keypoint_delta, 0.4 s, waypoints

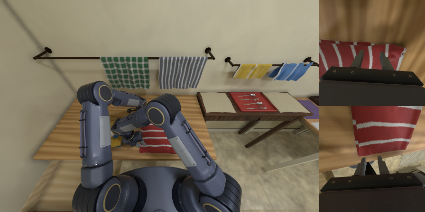R -118 689 265, 39 92 -7, 92 -38 10, 32. L -125 726 470, 0 100 0, 1 0 100, 45. Base. Head 0 49. Camera 1597, 0 75 66, 100 0 0

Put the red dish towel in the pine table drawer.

R545487506473503488474516507 L498499491499501500499501500 B500500500 E499500
